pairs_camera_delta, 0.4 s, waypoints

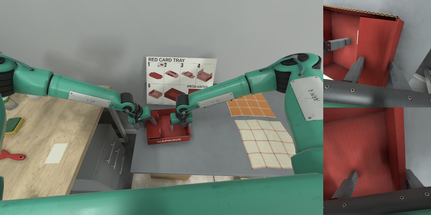R 106 116 742, 3 63 77, 99 -11 5, 84. L -65 93 699, 41 54 73, -90 34 26, 54. Base. Head -4 50. Camera 1522, 0 -64 -77

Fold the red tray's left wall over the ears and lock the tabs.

R: position x=+2 y=+6 z=+6 rotation rx=-0.3 ry=+1.4 rz=-0.9 grip=+1 | L: position x=+2 y=+7 z=+9 rotation rx=-1.0 ry=-6.3 rz=+5.5 | base forward=+0 left=+0 turn_left=+0.0
